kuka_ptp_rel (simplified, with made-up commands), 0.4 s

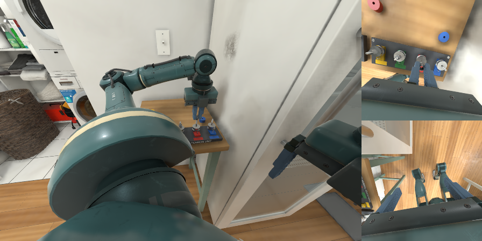R joints 111 5 -77 105 -66 98 -76, 283 56 167, 0 0 -100, 0 -100 0, 110. L joints 68 95 -48 126 96 -106 104, 304 423 100, 3 12 -99, 96 -30 0, 12. Torso joints 255. Base. Head 65 36. Camera 67 79 378, 34 73 -59, 90 -43 0

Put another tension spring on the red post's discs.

L: PTP_REL {A1 -0.77, A2 0.60, A3 -0.91, A4 0.44, A5 -0.66, A6 1.62, A7 -0.13}
L: GRIP(7.6)
